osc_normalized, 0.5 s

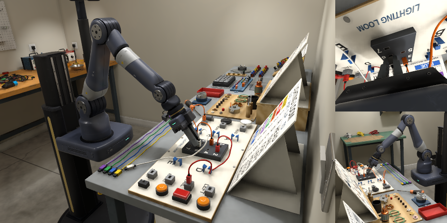R 607 -25 57, 57 0 -82, 1 100 0, 14. Base. Camera 924 -781 511, -46 81 -37, 88 48 -6

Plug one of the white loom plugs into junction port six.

[0.009, -0.002, -0.053, 0.000, 0.000, 0.000, 0.99, 0.000, 0.000, 0.000]
